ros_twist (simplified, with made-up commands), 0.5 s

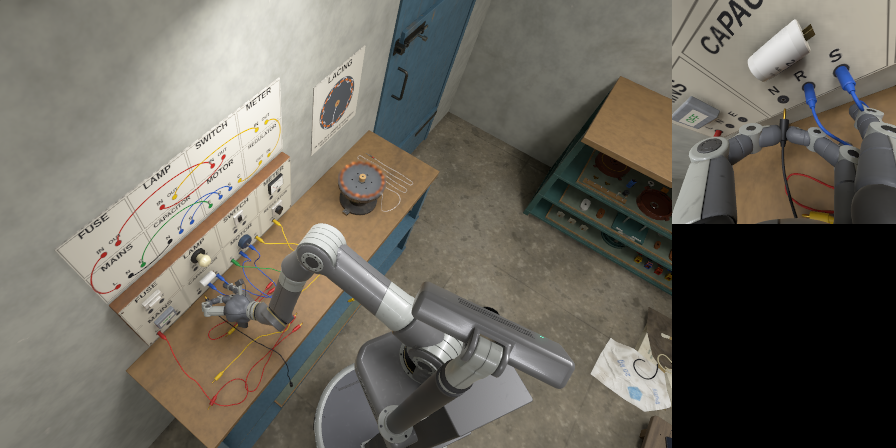R 533 522 932, 60 69 -40, 38 -69 -62, 5, tips 0 -15 159, 30 94 176, 0 13 162, -30 93 177. Base. Camera -119 443 2381, 47 -26 -85, -38 -92 7

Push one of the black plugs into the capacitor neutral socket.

twist: {linear: {x: 0.000, y: 0.000, z: 0.000}, angular: {x: 0.00, y: 0.00, z: 0.00}}
gripper: {position: 0.000}
thumb: {thumb_x: 0.000, thumb_y: 0.000, thumb_z: 0.001}
index: {index_x: 0.000, index_y: -0.003, index_z: 0.002}
middle: {middle_x: 0.000, middle_y: 0.000, middle_z: 0.001}
ring: {ring_x: 0.000, ring_y: -0.003, ring_z: 0.002}
cmd_vel: {linear: {x: 0.000, y: 0.000}, angular: {z: 0.000}}
